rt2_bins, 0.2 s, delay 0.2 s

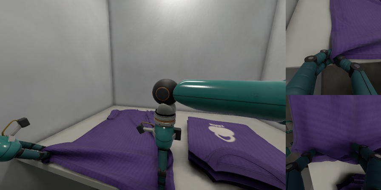R 459 -30 21, 0 0 -100, 99 -16 0, 87, tips 0 -53 146, 12 51 147, -12 52 147. L 464 378 28, 66 -20 -72, -28 -96 1, 0, tips 0 5 146, 12 -4 148, -12 -6 147. Base. Head 5 10. Camera 201 8 292, 98 9 -17, 9 -100 0

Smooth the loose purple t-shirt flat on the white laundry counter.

0 127 124 128 128 128 128 78 128 128 128 128 128 128 128 128 128 128 128 128 128 128 128 255 128 128 128 128 128 128 128 128 128 128 128 128 128 128
